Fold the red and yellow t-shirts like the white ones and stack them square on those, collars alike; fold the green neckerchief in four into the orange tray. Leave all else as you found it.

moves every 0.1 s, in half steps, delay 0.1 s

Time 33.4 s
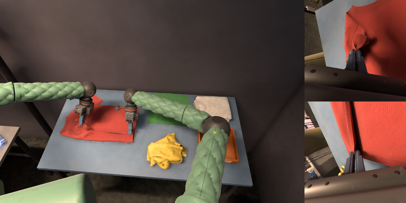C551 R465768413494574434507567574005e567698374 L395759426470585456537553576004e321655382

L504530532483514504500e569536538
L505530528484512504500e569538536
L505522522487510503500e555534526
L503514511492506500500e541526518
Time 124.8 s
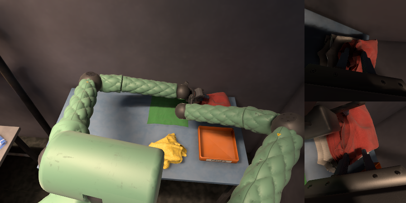C551 R580758441575556534564426480036e617659349 L582759470576559527564425483033e416699447

L501496496500500500497
hold
hold
hold
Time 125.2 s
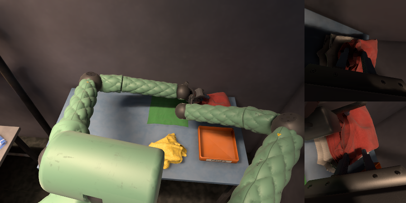C551 R580758441575556534564426480036e617659349 L582759470576559527564425483032e416699447

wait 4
L500498498500500500503
hold
hold
L501496496500500500497
hold
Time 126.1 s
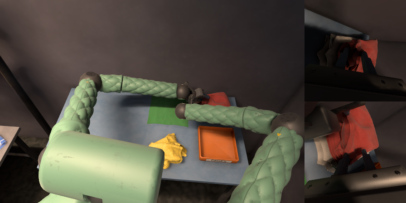C551 R580758441575556534564426480036e616659349 L582759470576559527564425483035e416699447

R500498498500500500493 L499498496500500500490
R502498499 L501498496
R504496499500500500491 L503498497
R505496497 L505496497500500500497
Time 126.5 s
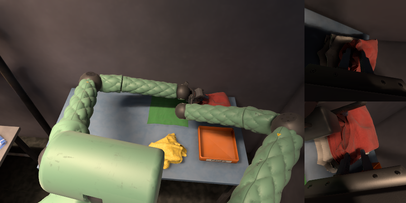C551 R580758441575556534564426480029e616659349 L582759470576559527564425483025e416699447

R505496497500500500495 L505496495500500500490
R504498499 L505496495
R504498499500500500494 L505498497500500500497
R504498499 L505498497500500500495
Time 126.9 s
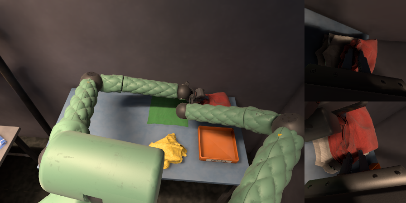C551 R581758442575556534564426480018e617659349 L583759470576559526564425483015e417699447

R504496499500500500488 L505496497500500500494
R505496497 L505496497500500500495
R505496497 L505498495
R505498497
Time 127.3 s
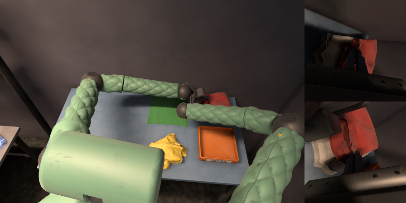C551 R582758442575556534564426480003e617659348 L584759470576559526564425483006e418699447

hold
L500496498502500500490
R500496498
hold
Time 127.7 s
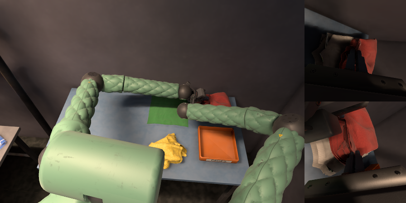C551 R582758442575556534564426480003e618659348 L584759470576559526564425483005e419699447

hold
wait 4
R496500499 L497498497
R490502498 L490500498
R486504499 L486500499
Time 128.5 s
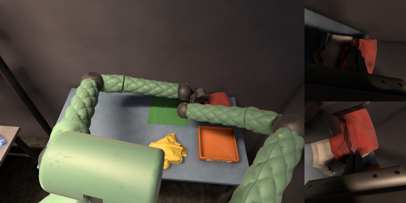C551 R582758442575556534564426480003e617659348 L584759470576559527564425483005e418699447

R484504500 L484500500
R482502500 L482500500
R482502498e482512516 L482500500
R482500498 L482498500
